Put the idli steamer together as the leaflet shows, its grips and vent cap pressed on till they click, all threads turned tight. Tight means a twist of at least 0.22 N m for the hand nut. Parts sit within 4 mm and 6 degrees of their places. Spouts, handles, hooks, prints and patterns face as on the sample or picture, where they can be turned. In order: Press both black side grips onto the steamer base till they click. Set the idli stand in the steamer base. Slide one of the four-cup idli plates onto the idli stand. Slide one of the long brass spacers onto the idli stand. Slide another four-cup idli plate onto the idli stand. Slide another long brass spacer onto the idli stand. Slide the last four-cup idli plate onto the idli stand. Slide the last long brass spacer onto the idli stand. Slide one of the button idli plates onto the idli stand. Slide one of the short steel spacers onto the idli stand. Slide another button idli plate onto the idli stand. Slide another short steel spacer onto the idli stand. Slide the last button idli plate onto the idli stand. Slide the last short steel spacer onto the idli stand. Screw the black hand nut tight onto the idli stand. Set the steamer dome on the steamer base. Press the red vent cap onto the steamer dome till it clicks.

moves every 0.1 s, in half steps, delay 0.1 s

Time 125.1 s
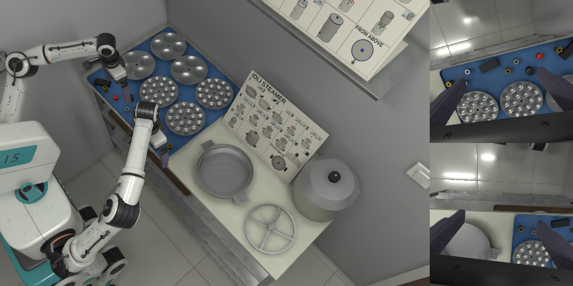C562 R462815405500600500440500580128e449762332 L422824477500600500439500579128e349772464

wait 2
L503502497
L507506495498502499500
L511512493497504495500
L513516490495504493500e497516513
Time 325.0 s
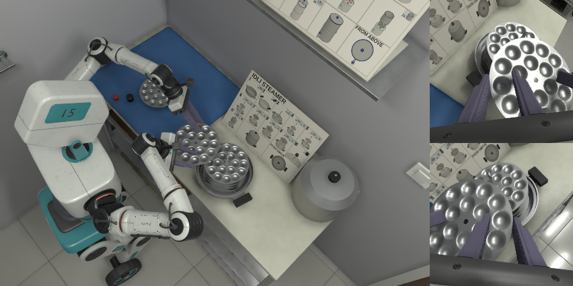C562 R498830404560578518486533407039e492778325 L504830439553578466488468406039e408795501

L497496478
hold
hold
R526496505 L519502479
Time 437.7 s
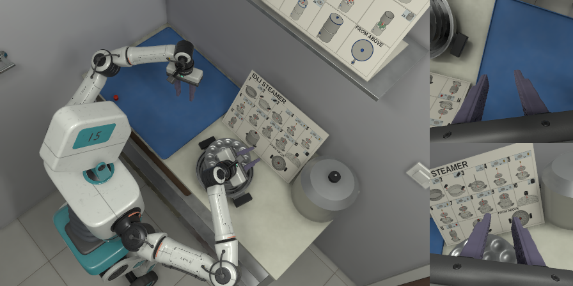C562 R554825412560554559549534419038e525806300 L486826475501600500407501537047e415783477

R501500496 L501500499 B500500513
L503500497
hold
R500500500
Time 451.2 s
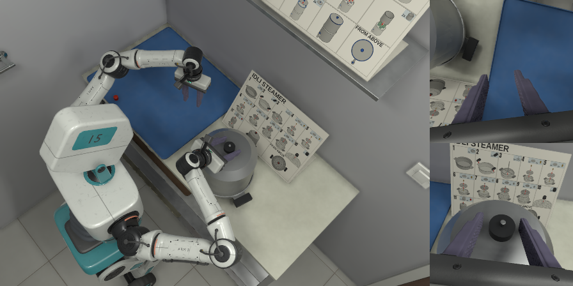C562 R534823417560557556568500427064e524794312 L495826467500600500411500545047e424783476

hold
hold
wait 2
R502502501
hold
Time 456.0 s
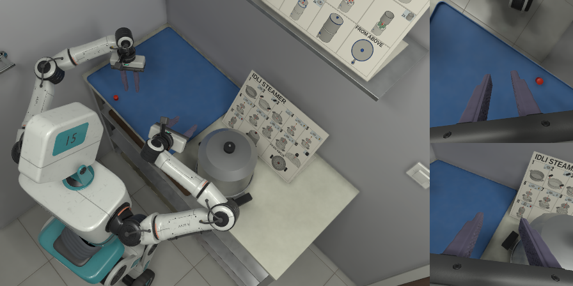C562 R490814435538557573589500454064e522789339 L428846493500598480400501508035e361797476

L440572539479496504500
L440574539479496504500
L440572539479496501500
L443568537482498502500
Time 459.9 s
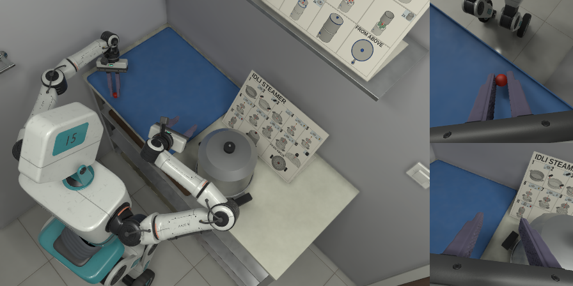C562 R490814435538557573589500454064e522789339 L405878508499588453400500502020e360818480

L500478500
hold
hold
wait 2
B500500499
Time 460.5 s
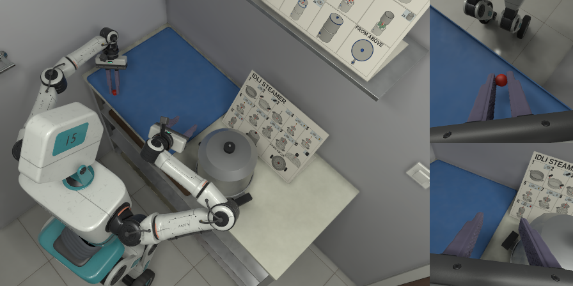C562 R490814435538557573589500454064e522789339 L405874508499588453400500502020e360815480

B500500492
B500500480
L502500499 B500500466
B500500454
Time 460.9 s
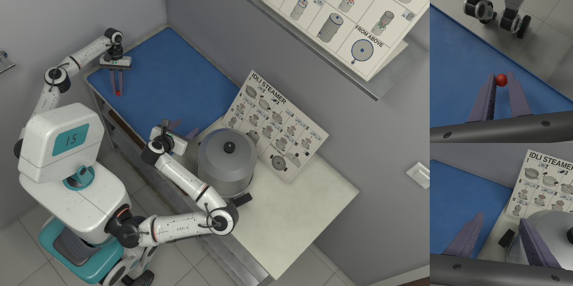C562 R493814431541557571587500450064e521789336 L411874507498588453400501506020e363815481

R501500497 L502500499 B500500443
R500500497 L502500499 B500500435
B500500430
R501500499 L503500500 B500500428
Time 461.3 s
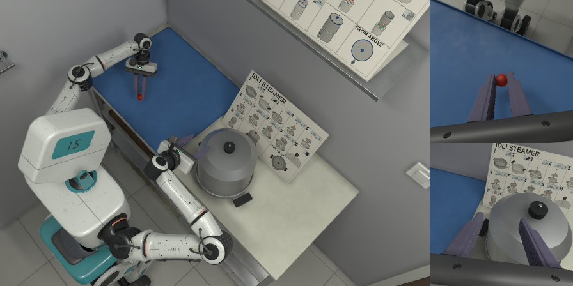C562 R505814412553557563576500435064e516789314 L439874501489588454403500525020e385815484

B500500429
L500500500 B500500433
B500500439
B500500448
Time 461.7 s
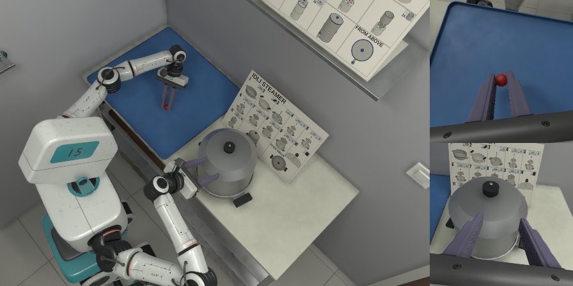C562 R514814386565557550561500420064e503789289 L468874488479588458411500545020e413815483

B500500459
R499500502 L499500502 B500500472
B500500486
R500500504 L496500503
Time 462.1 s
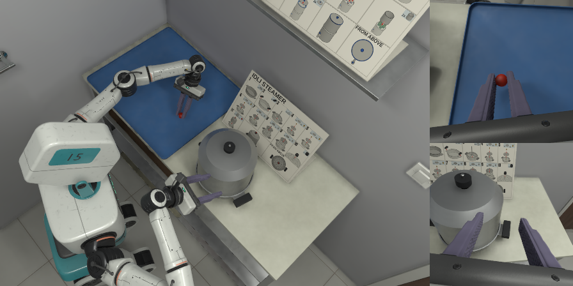C562 R516814373570557542551500414064e493789275 L483874479474588461416500555020e429815479

hold
hold
hold
L502496496500498500500
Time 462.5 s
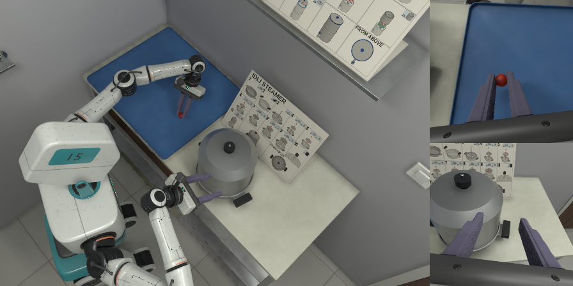C562 R516814373571557542551500414064e493789275 L482874479475588461416500554020e429815480

L510484485500490500500
L522466471500482500500
L532448454500474500500
L540434444500468500500
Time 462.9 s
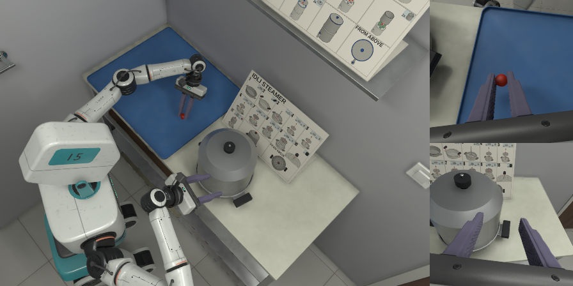C562 R516814373571557542551500414064e493789275 L487867473480588458410500543020e428812480

L541428440498466499500
L543424441498464499500
L543422441498464499500
L540422442498466499500
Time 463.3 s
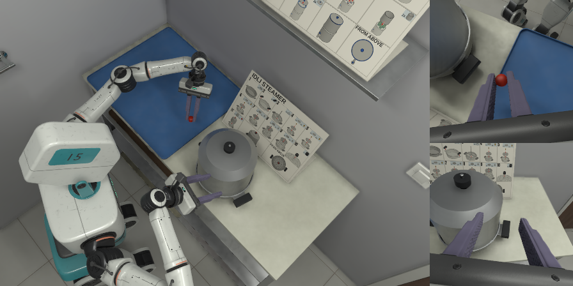C562 R516814373571557542551500414064e493789275 L496850460492588454402501518020e429806478

L542424443500466500500
L543424441499464502500
L543426441498464499500
L542428443498464499500
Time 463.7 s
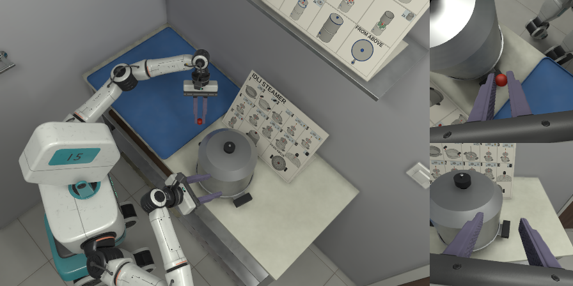C562 R516814373571557542551500414064e493789275 L504836449503588453400500494020e431800475

L542432443498464499500e510456471
L544438444500464500500
L543446446500464500500
L543452446500464500500
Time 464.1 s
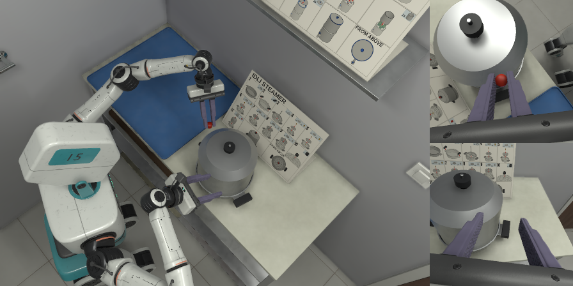C562 R516814373571557542551500414064e493789275 L515820434517588456407500464020e434789466

L543462446498464499500
L543472446499466497500
L539482450501468498500
L533488456500472500500
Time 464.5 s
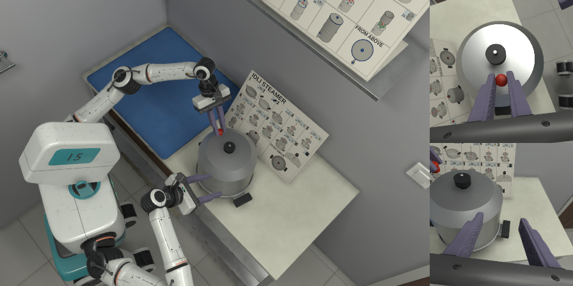C562 R516814373571557542551500414064e493789275 L523813424527588461417500444020e436785460

L525492468498480499500
L516496481498486499500
L506500492
hold
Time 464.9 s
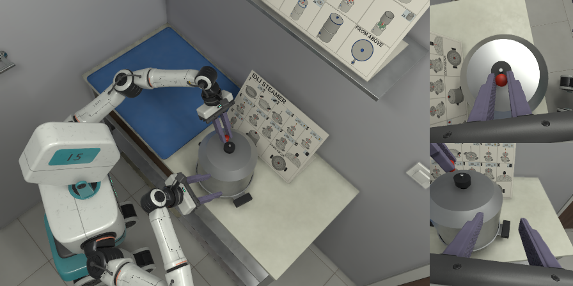C562 R516814373571557542551500414064e493789275 L528812418532588465426500432020e438782455

hold
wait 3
L499500502
hold
hold
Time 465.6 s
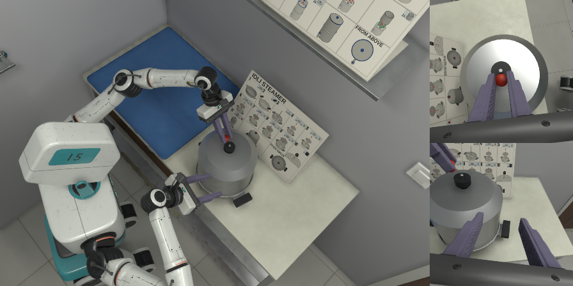C562 R516814373571557542551500414064e493789275 L528812418532588465426500432020e438782455

hold
L510502489
L520506479
L520508479
L513506488
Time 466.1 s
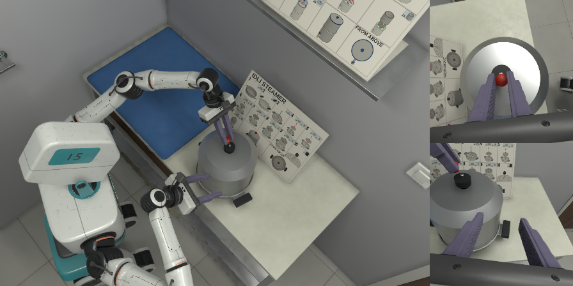C562 R516814373571557542551500414064e493789275 L530813415532588465426500432020e441783451

L504506496
L501508498
L500510500
L500510500
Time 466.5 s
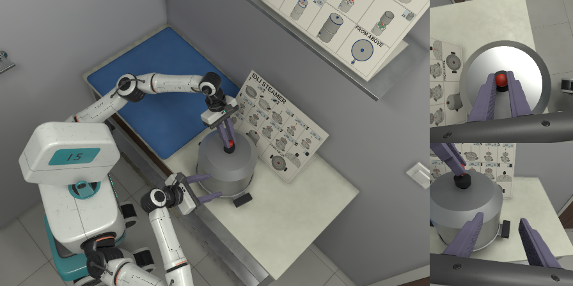C562 R516814373571557542551500414064e493789275 L531814414532588465426500432020e441783451

L502508501
L500508500
hold
hold
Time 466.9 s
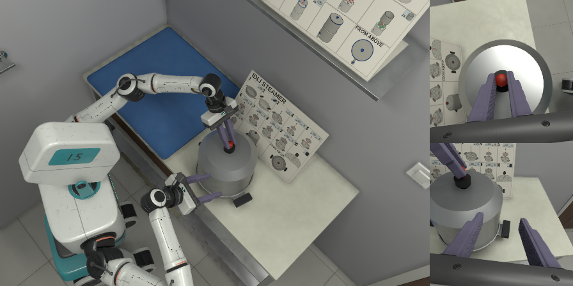C562 R516814373571557542551500414064e493789275 L532816414532588465426500432020e441784452

L500500500
hold
L500502500
L500508500
L500514500
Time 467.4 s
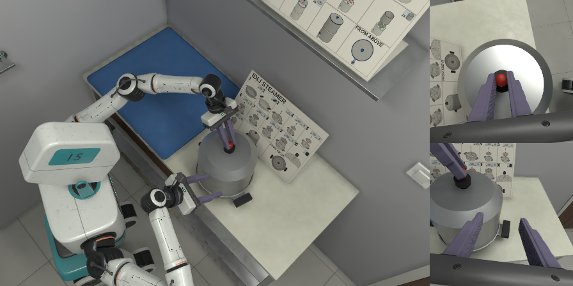C562 R516814373571557542551500414064e493789275 L532817414532588465426500432020e441784452

L499516502
L499522502
hold
L499522502503500504500
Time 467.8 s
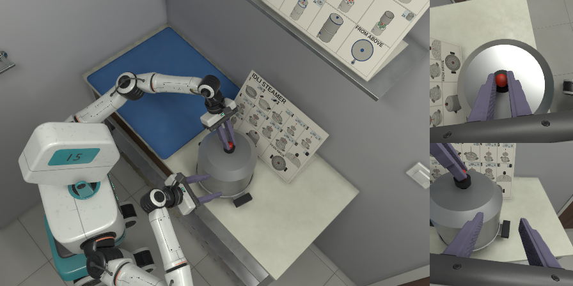C562 R516814373571557542551500414064e493789275 L532818414534587464426501432020e441785454

hold
hold
L499510502
L499500502
L499496502
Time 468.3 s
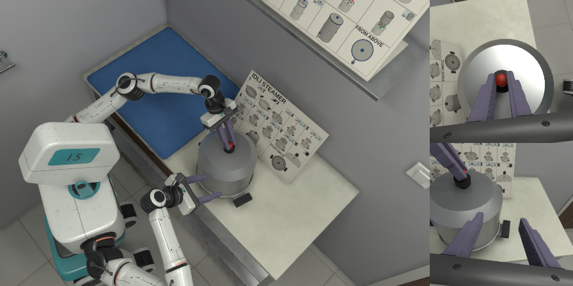C562 R516814373571557542551500414064e493789275 L532818414533588465426500432020e441785453

hold
L498496499
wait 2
L498498499
L500500500500500500514
hold
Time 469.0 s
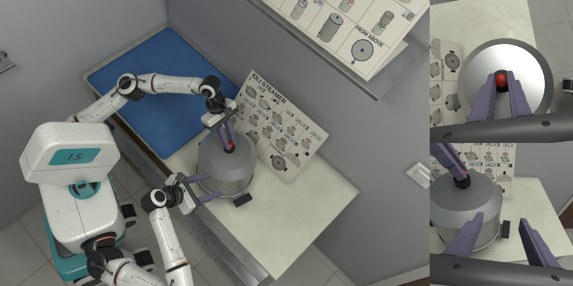C562 R517814373571557542551500414064e493789275 L532818414532588465426500432020e441785453

hold
hold
hold
hold
L490486511
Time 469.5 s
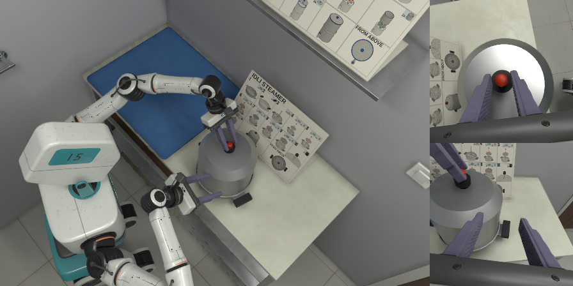C562 R516814373571557542551500414064e493789275 L532818414532588465426500432034e441785453

L478468522
L467452535
L460444545
L453448553
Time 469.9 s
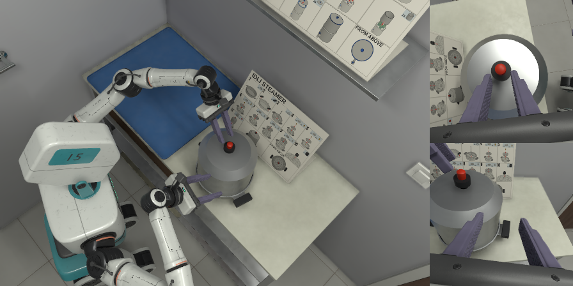C562 R516814373571557542551500414064e493789275 L525808421532588465427500432034e436781457

L447458556
L450470555
L455478549e462488530
L467486535
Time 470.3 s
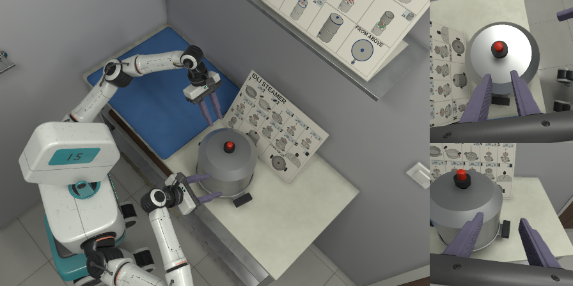C562 R516814373571557542551500414064e493789275 L515801432533588465427501432034e430779463

L478490522
L490496511
hold
hold
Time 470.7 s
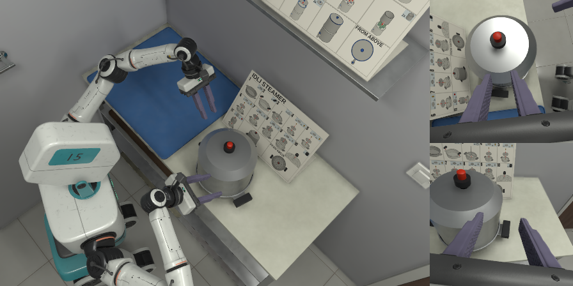C562 R516814373571557542551500414064e493789275 L511799436532588465426500432034e425778467

hold
hold
hold
hold
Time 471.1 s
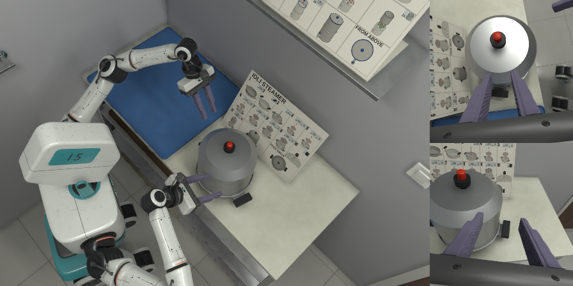C562 R516814373571557542551500414064e493789275 L511799436532588465426500432034e425778467

hold
hold
hold
hold
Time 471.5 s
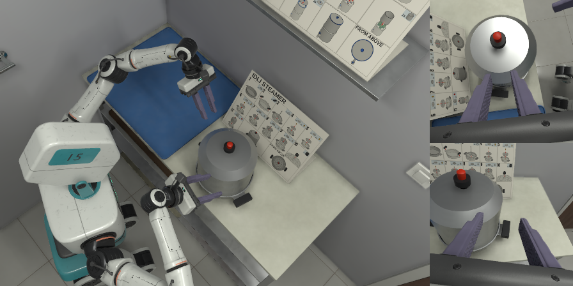C562 R516814373571557542551500414064e493789275 L511799436532588465426500432034e425778467

done
